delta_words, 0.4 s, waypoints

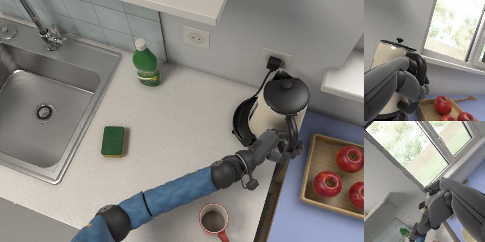R 177 565 -172, -50 16 85, 86 1 50, 96, tips 17 -13 122, 29 106 124, 6 107 125, -18 107 121. L 257 960 316, 90 43 -6, -25 40 -88, 0, tips 18 -42 120, 24 -57 122, 6 -53 121, -14 -58 121. Camera 1114, -5 92 39, 100 5 0

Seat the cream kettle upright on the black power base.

R left 1 tipaway 0 L left 1 up 4 tipaway 3 tipleft 1t497476488i499511496m500500500r500500500
